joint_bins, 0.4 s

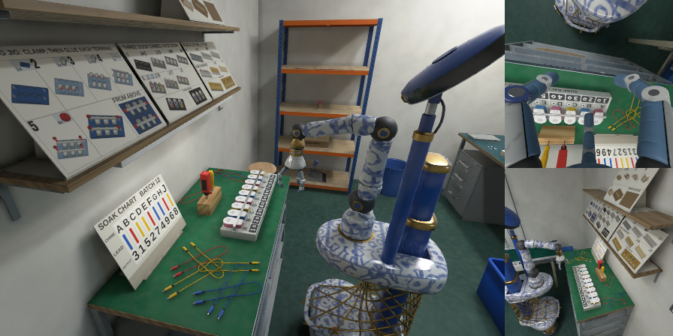R joints 22 -10 18 115 10 75 -81, 363 24 231, 1 10 -99, 26 96 10, 90, tips 0 -58 147, 44 25 147, -44 25 147. Torso joints 432. Base. Camera 210 1099 837, 28 -86 -43, -95 -31 0

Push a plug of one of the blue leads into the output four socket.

110 149 156 125 141 101 201 102 128 137 127 118 122 117 138 122 117 128 128 128 128
